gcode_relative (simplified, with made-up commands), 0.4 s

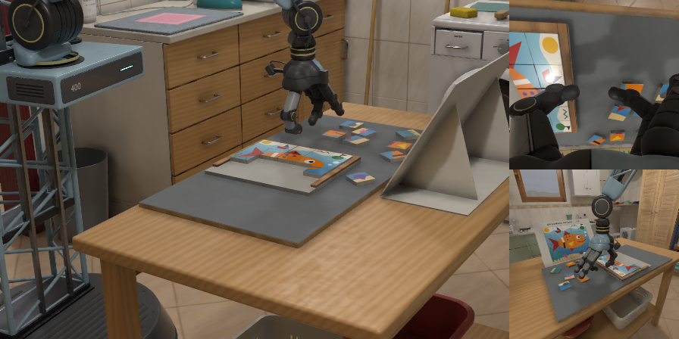R 634 227 59, 0 5 -100, 14 99 5, 47, tips 0 -36 158, 30 125 157, 0 34 161, -30 121 161. Camera 1407 -1544 667, -43 83 -35, 89 45 -3

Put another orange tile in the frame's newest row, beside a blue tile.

G91 G1 X33.1 Y71.9 Z-15.9 A-1.0 B-0.1 C0.0 S47.6
M100 (ring) 0.0 1.5 -2.2
